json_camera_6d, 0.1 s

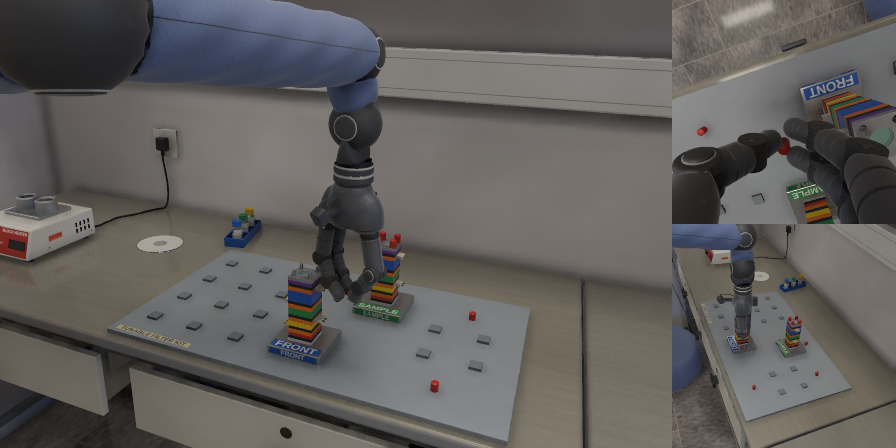R 21 102 882, -3 93 36, -72 -27 64, 2, tips 0 -14 177, 15 9 177, -15 14 179. Base. Camera 552, 2 -94 -34
{"arm": {"position": [0.021, 0.102, 0.882], "rotation": [-0.698, 0.242, -0.674, -0.716, -0.271, 0.644], "gripper": 0.002, "thumb": [0.000, -0.014, 0.177], "index": [0.015, 0.009, 0.177], "middle": [-0.015, 0.014, 0.179]}, "base": [0.000, 0.000, 0.000]}

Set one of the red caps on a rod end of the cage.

{"arm": {"position": [0.010, 0.074, 0.884], "rotation": [-0.698, 0.233, -0.677, -0.716, -0.274, 0.642], "gripper": 0.000, "thumb": [0.000, -0.010, 0.176], "index": [0.015, 0.008, 0.177], "middle": [-0.015, 0.010, 0.177]}, "base": [0.000, 0.000, 0.000]}
